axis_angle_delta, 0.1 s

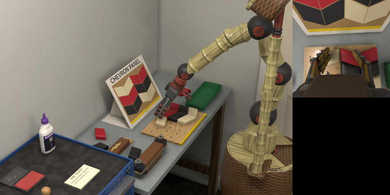R 522 91 60, 43 2 -90, 6 -100 0, 83. Camera -485 1854 1268, 47 -74 -49, -85 -53 0

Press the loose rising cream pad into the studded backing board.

position: -0.4 -0.5 -2.0; rotation: -0.95 0.27 -0.16 2.6; gripper: 8.1
